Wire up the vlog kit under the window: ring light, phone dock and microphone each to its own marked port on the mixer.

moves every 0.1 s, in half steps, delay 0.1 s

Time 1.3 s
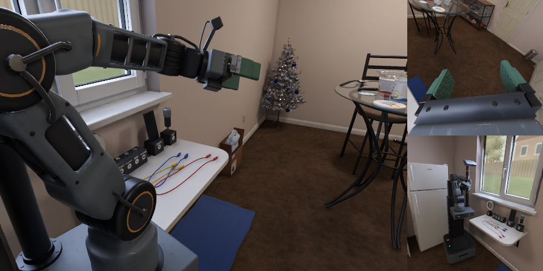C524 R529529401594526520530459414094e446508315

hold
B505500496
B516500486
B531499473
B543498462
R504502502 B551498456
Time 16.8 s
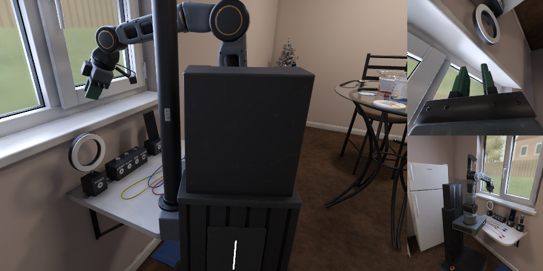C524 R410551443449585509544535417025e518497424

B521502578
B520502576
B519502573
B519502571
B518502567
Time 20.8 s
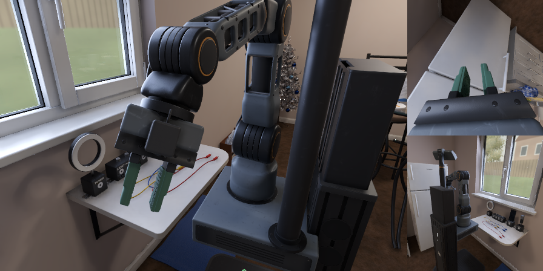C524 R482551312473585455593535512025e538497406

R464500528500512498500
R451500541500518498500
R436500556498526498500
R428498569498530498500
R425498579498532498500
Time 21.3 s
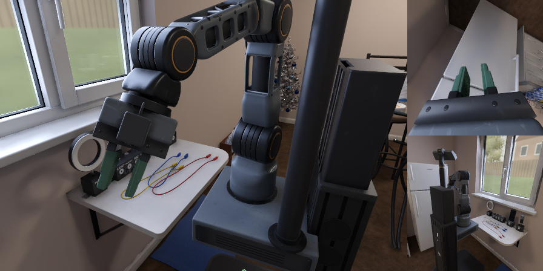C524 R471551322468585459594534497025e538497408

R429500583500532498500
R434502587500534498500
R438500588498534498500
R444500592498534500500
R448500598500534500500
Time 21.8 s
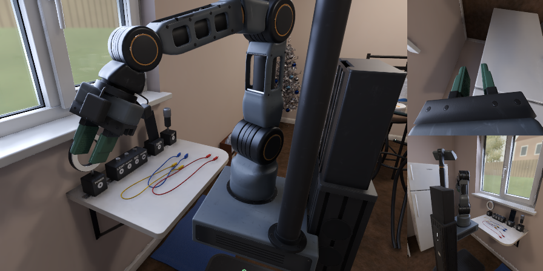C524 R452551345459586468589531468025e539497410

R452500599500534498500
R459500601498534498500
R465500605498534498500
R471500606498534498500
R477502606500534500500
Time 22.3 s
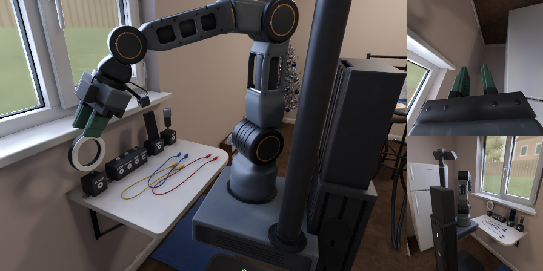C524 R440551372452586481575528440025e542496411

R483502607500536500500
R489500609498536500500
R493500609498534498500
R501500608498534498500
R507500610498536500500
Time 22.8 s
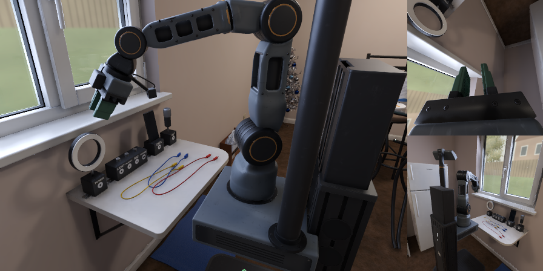C524 R436552402449586495552526419025e544497411

R515502611498536500500
R519502607498536500500
R525500607498536500500
R533500604500536500500
R541502604500538500500
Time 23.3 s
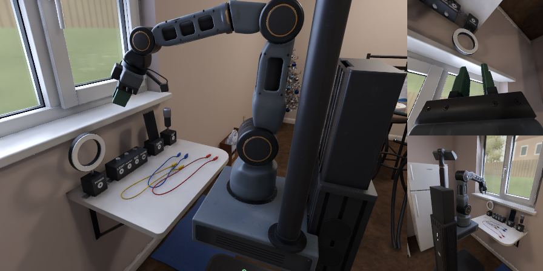C524 R440552432450586509522523405025e547497410

R545502601498538500500
R549502597498536500500
R554502593498536500500
R562500590498538500500
R566500586498536500500
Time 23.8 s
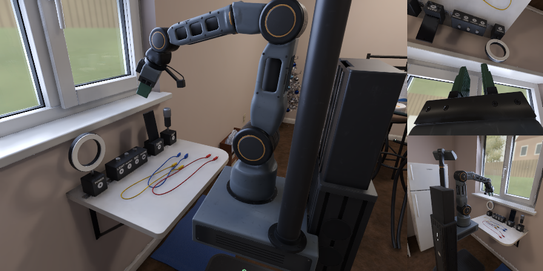C524 R453552459455586524488520403025e548497407

R570502582498536500500
R571502573498536500500
R566502560500532500500
R555502546500526500500
R540500533500518500500
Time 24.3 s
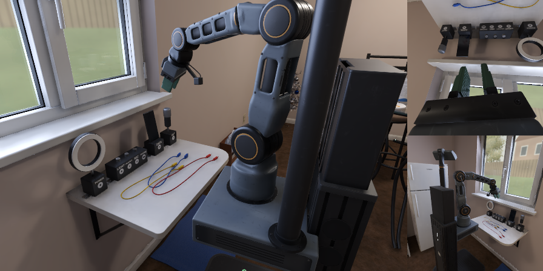C524 R472553479464586535457518412025e549497403

R523500519500510500500
R511500507
hold
hold
hold
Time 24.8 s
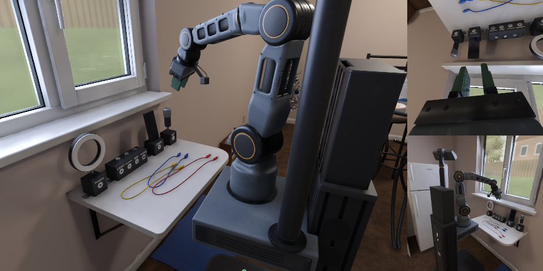C524 R478553484467586538449517416025e548497402

R500502500
R500510500e500510500
R500522500e500522500
R500532500e500534500
R500542500e500540500
R500550500e498542502
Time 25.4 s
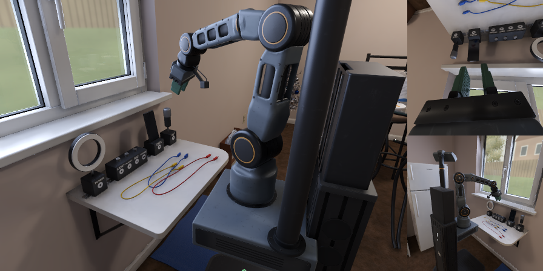C524 R478558484467586538449517416025e548502402

R500550500e498540502
R500544500e500538502
R500536500e500538500
R500536500e500538500
R500536500e500538500
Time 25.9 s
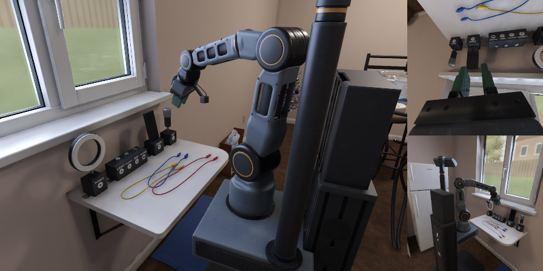C524 R478570484467587538449517416025e548513402

R500538500e500538500
R500538500e500538500
R500540500e500538500
R500538500e500540500
R500536500e500540500
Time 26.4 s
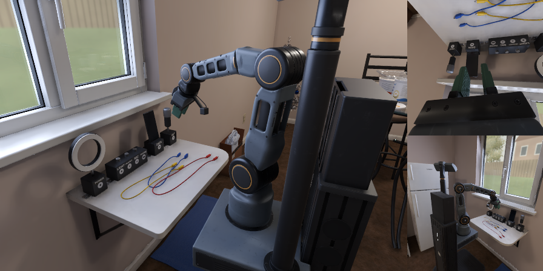C524 R478581484467586538449517416025e548524402

R500536500e500540500
R500540500e500540500
R500542500e500540500
R500540500e500540500
R500538500e500540500
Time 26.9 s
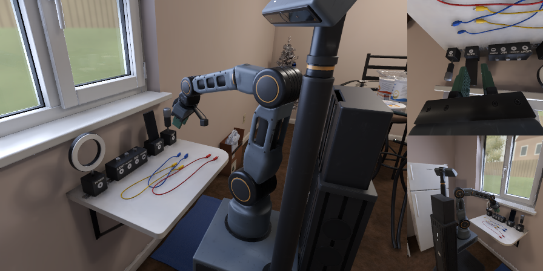C524 R478591484467586538449517416025e548535402

R500536500e500540500
R500532500e500540500
R500522500e500534500
R500510500e500518500
hold
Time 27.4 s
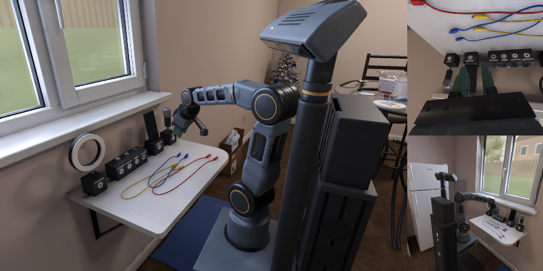C524 R478601484467587538449517416025e548546402

hold
hold
hold
R504504504498508502500
R511510507494516504500
R519516513490526507500
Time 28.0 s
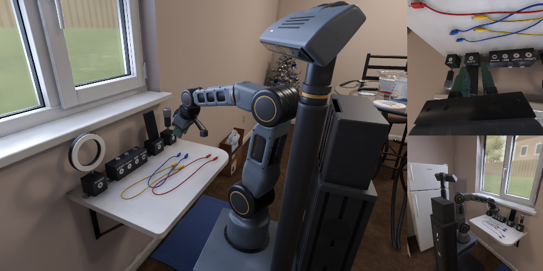C524 R478602485468587538445516418025e548546402

R527524518487538509500
R536530522485548511500
R540532525483556515500
R540532527485558517500
R540534527489558519500
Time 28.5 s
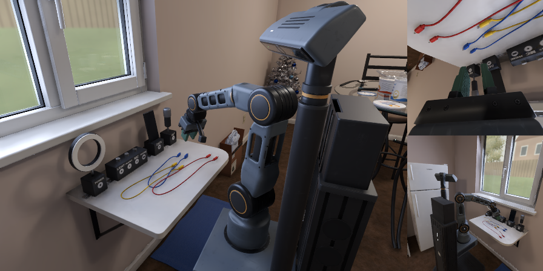C524 R487609491474589539415498447025e546546403

R540534527491558521500
R540534527491556521500
R540534527491556521500
R542534527489558521500
R542532527487558519500
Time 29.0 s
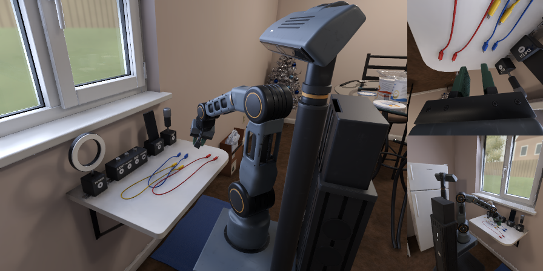C524 R498619498479588543403476501025e544545405

R538532524485554517500
R533530520485550515500
R529524518487542511500
R523518515488530507500
R515512509494518504500
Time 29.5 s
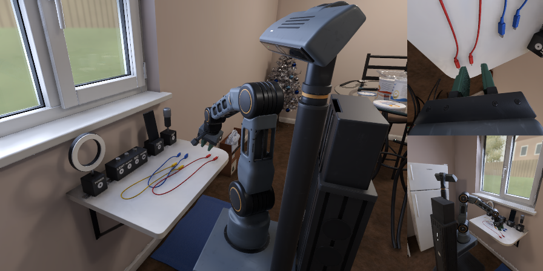C524 R507626504486591540417467545025e540545412

R506504504498510502500
hold
hold
hold
R498506502496500496506
R498514504491500493500
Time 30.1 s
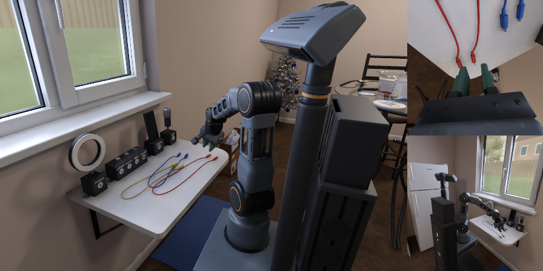C524 R509628505487591538423467554025e540545414

R497524510487500487500
R497532512481502483500
R495540514479504479500
R495540514479504479500
R495538512481502483500
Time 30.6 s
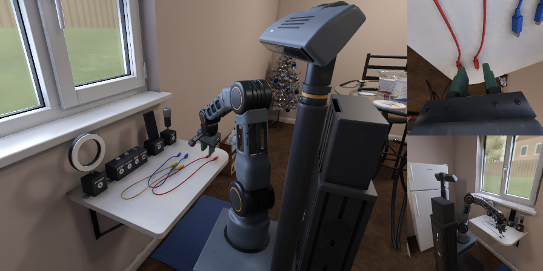C524 R509635507500597524420486559031e535547426

R499532510485502487500
R500526504
R498520500498500498500
R500512500
R500508502
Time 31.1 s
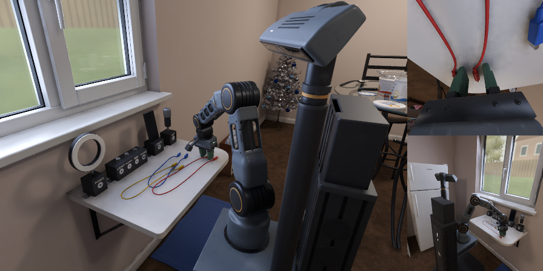C524 R508643510510599513421500561031e530550437

R500504500500500500469
hold
hold
hold
hold
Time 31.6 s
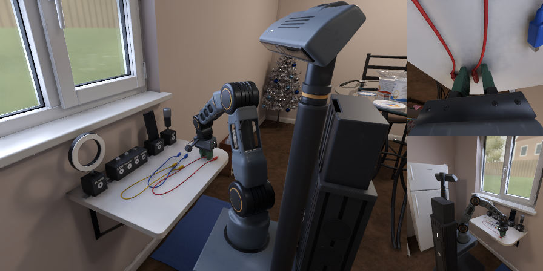C524 R507644510510599513420500561021e530550437

hold
hold
hold
R502498500
R502490500
R498476498502498500500
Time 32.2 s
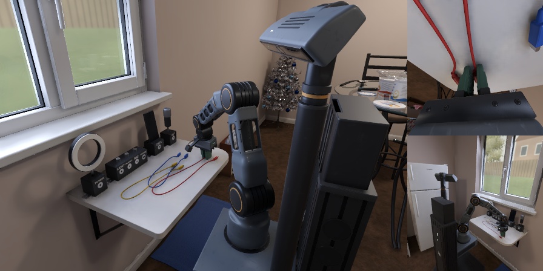C524 R508643510510599513420501561010e530550437

R492464497502494502500
R477458491507482508500
R465454486511472513500
R452452477517462515500
R440454474521454517500
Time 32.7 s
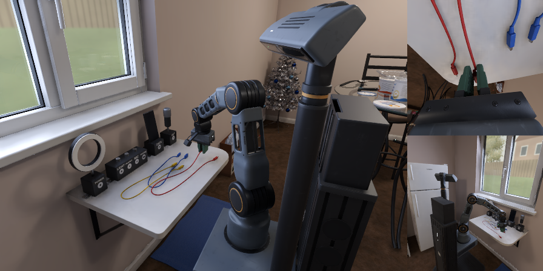C524 R502633507501598521412491546010e532548429

R436456470525450516500
R432460468527446512500
R430470465524446506500
R427480463520444501500
R427488461518444497500
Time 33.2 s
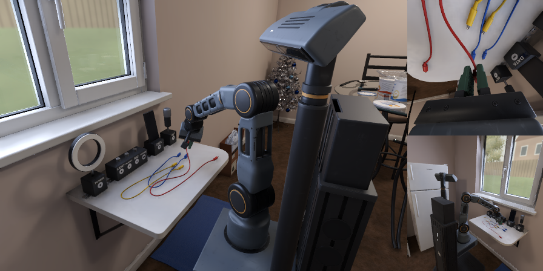C524 R483622498477590537403477495010e538545416

R423494459518442493500
R423498457515442489500
R423500457515442487500
R423498457513442487500
R427498457511444485500
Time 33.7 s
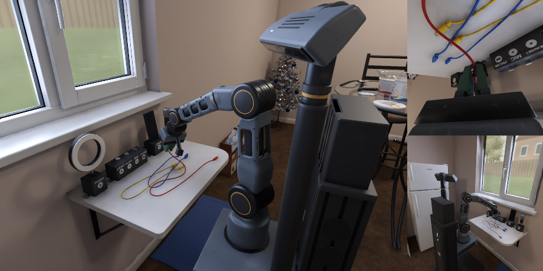C524 R462621487465587535420491441010e536545415

R435498460511448487500
R442498466509456489500
R458498477505468492500
R477498485504480496500
R489498493
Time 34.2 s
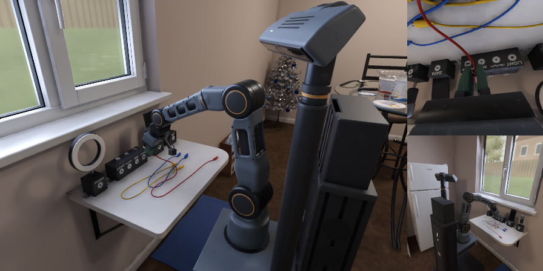C524 R447620478462588527450505414010e530546418

R496500498500498500500
hold
hold
R500506500498500496500
R500516500493500492500
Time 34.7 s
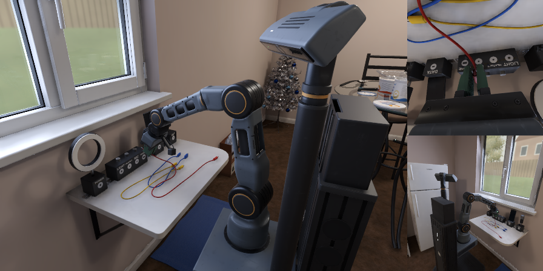C524 R446620477461588526452505412010e530546419

R500528502489500487500
R498538502485500481500
R496546500482500477500
R494546502482500477500
R490540505485500481500
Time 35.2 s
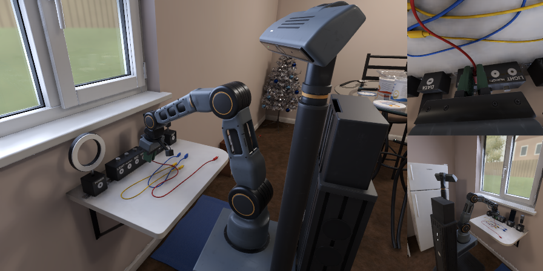C524 R445630478477596514453501412010e522549425

R484530507489500487500
R482520507
R483512509500500498500
R485504509
R484500507500500500500
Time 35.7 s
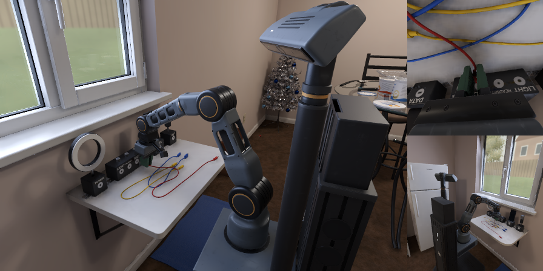C524 R441636480485599507453500412010e512553431

R486500507
R486500507
R485500509
R485500509
R485500509
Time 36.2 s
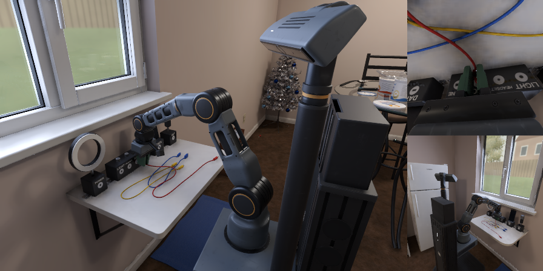C524 R438636481485599507453499412010e509555433

R483502509
R485502509
R488500507
hold
hold
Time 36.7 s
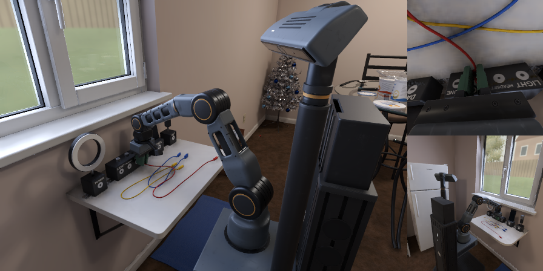C524 R436636482486599506453499412010e507556434

R492502507
R496500504
R500500502
R504500500
hold
hold
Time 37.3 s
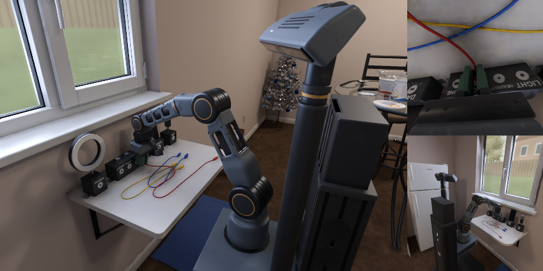C524 R437636482485599507453499412010e508556433

hold
R504498500500500500513
hold
hold
hold
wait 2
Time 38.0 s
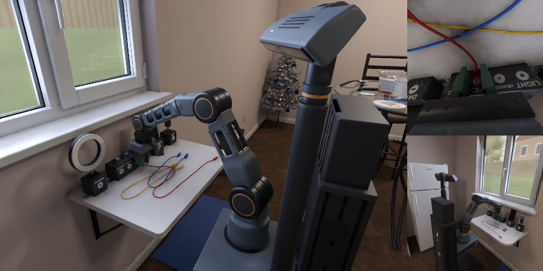C524 R437636482485599507453499412023e509555433

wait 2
R500494498
R502488498
R506478500500502500500
R512470503502506502495
R520466507505514508500
R531466514509524515500
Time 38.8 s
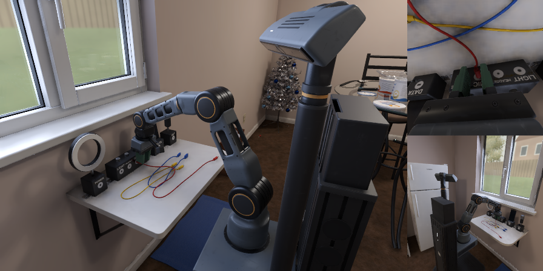C524 R439631482484598508451500413023e511554432

R540472523511536521500
R546478529512544527500
R552482533510548529500
R558486534506550528500
R562490534500552526500
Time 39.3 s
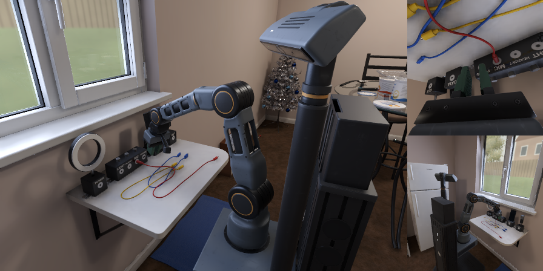C524 R450624488470592526424493435018e525548424

R565494536495554522500
R567500536491554519500
R569506536487554517500
R570510535483556515500
R568516534483554511500
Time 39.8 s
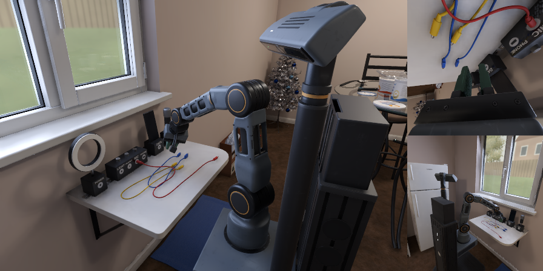C524 R468623498468587538405473482018e533546420

R560520530482548507500
R552520525484542505500
R537514518488530503500
R525510510492518501500
R510504505498508500500
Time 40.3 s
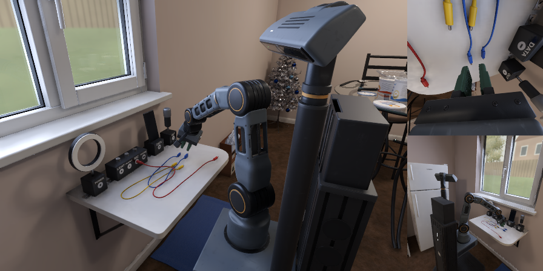C524 R484628505477590536410466527018e534546422

hold
R500500500500500500500
hold
hold
R498504500496498500500
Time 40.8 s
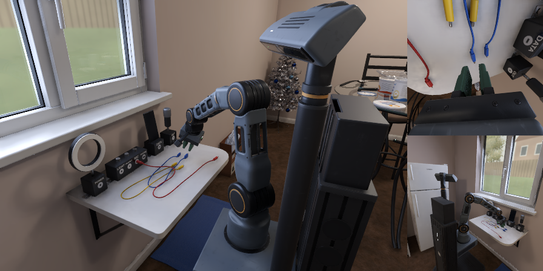C524 R485629506478591536411466531018e534546422

R496508500490496503500
R496516500482494505500
R498522498474492508500
R496526498471490510500
R496526500471490510500
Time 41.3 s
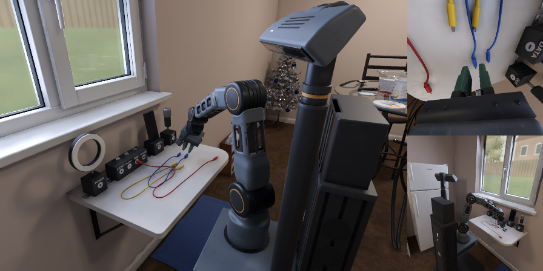C524 R484632506473594522411467531018e532547428

R496528500475492510500
R496526500482494507500
R498520498490496505500
R500514500
R500514500
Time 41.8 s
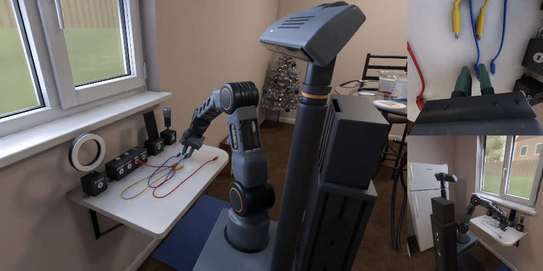C524 R483639506465594502411466532018e529551437

R500512500
R500508500
hold
R498504500
R494502502
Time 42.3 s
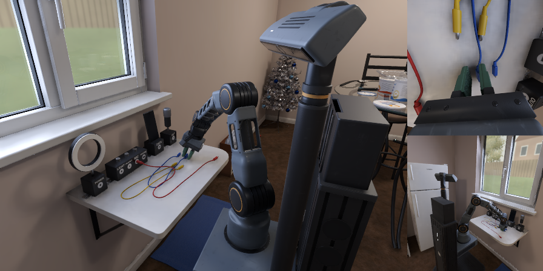C524 R483641506464593502412466531018e529551438

R490504503
R490504503
R490506503
R492508501
R496510500
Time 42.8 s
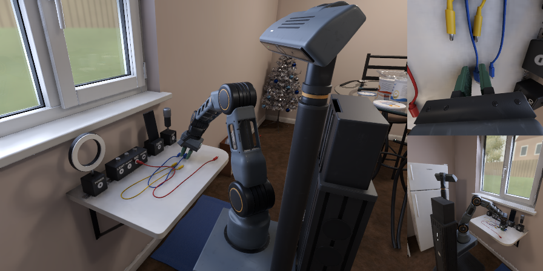C524 R481641507464593502412466531019e528552439

R498510498
hold
hold
hold
R500502500498500500496
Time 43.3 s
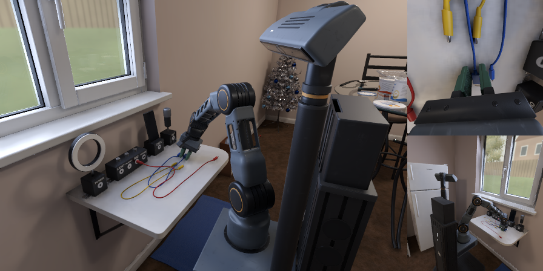C524 R480642507465594502411466532018e528552440

hold
R500502500500500500496
hold
R498502500498500494500
R498504500493500482500
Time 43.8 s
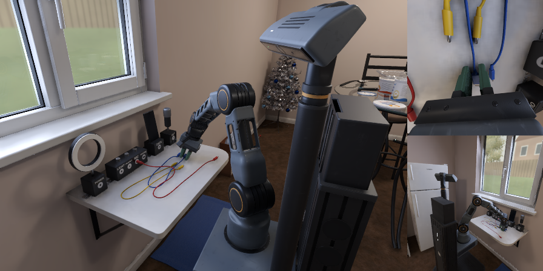C524 R480642507465594501411467532017e528552440

R498504500490500475500
R500504500490500471500
R500504500490500471500
R500504500490500471500
R500506500493500478500
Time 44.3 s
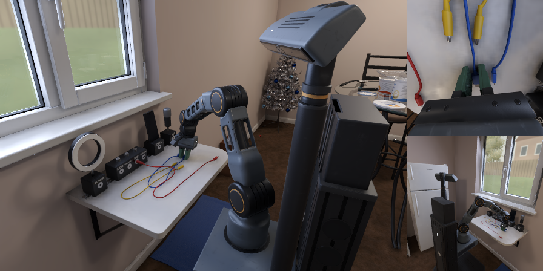C524 R480643507487599493406490534017e523555444

R500510500
R500510500
hold
R500508500498498500492
R500508500498498500492
R500508500500500500492
